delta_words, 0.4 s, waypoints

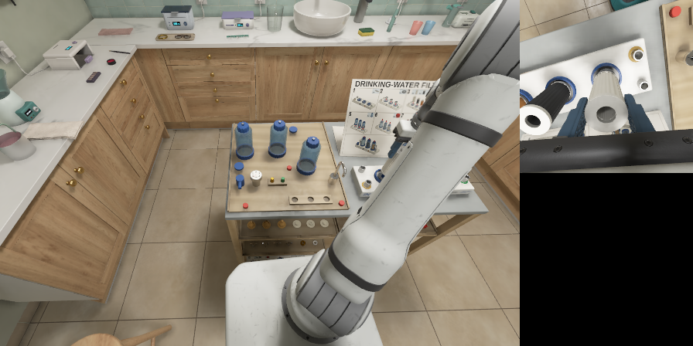R 461 536 484, 0 100 0, -99 0 16, 48. Base. Camera 702, 0 79 61, 100 0 0

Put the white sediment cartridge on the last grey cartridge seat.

R down 21 away 1 tipaway 0 close 10 B500500500
